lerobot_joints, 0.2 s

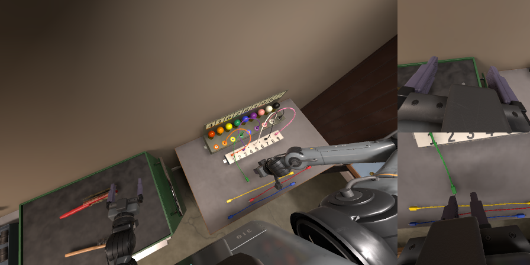R joints 7 82 -75 122 -23 -37 99, 156 -375 158, 6 0 -100, 7 -100 0, 26. L joints -50 6 6 137 -10 -20 -3, 351 246 350, 91 -12 -40, -21 -96 -18, 94. Torso joints 680. Base. Head -25 68. Camera 211 -24 988, 33 -16 -93, -42 -91 0
{"right_j1.pos": 6.8, "right_j2.pos": 82.2, "right_j3.pos": -75.0, "right_j4.pos": 121.8, "right_j5.pos": -23.3, "right_j6.pos": -37.4, "right_j7.pos": 98.9, "right_grip.pos": 28, "left_j1.pos": -49.5, "left_j2.pos": 6.0, "left_j3.pos": 5.5, "left_j4.pos": 137.1, "left_j5.pos": -9.9, "left_j6.pos": -20.4, "left_j7.pos": -2.9, "left_grip.pos": 100, "t1.pos": 680.3, "forward.pos": 0.0, "left.pos": 0.0, "turn_left.pos": 0.0, "pan.pos": -24.9, "tilt.pos": 68.4}

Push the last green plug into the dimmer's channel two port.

{"right_j1.pos": 11.7, "right_j2.pos": 73.2, "right_j3.pos": -74.5, "right_j4.pos": 115.9, "right_j5.pos": -42.3, "right_j6.pos": -37.1, "right_j7.pos": 108.7, "right_grip.pos": 28, "left_j1.pos": -49.5, "left_j2.pos": 6.1, "left_j3.pos": 5.6, "left_j4.pos": 137.0, "left_j5.pos": -10.0, "left_j6.pos": -20.3, "left_j7.pos": -2.9, "left_grip.pos": 100, "t1.pos": 681.3, "forward.pos": 0.0, "left.pos": 0.1, "turn_left.pos": 0.0, "pan.pos": -24.8, "tilt.pos": 68.4}
